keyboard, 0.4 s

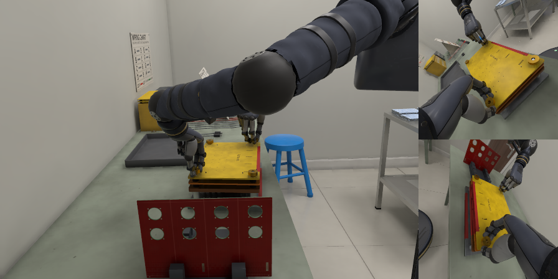R 137 336 1099, 1 100 0, -65 1 -76, 17, tips 14 30 124, 24 63 125, 6 62 125, -10 43 56, -22 42 51. L -56 337 845, 1 100 0, -35 0 -94, 17, tips 16 -30 124, 24 -62 125, 6 -62 125, -10 -43 56, -22 -42 51. Base. Camera 448, -1 29 96, 100 5 0

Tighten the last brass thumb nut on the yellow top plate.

R> a1 e42 x15 thumb 0 -1 1 L> e42 x15 thumb 0 -2 -1 index 0 1 1 middle 0 1 0
